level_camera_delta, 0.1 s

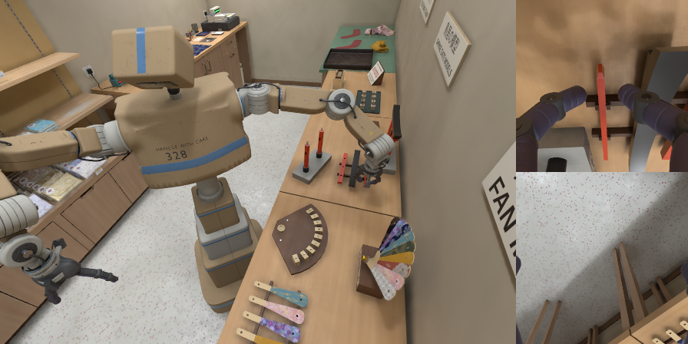R -541 634 241, 0 100 0, 94 0 34, 126, tips 0 -74 146, 0 74 147. L 412 835 748, 13 94 32, -93 0 38, 25, tips 0 21 146, 0 -20 147. Base. Camera 885, -7 70 72, 100 10 0

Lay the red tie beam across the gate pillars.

R500500500500500500500 L503518506500500500490t500495500i500506500 B500500500
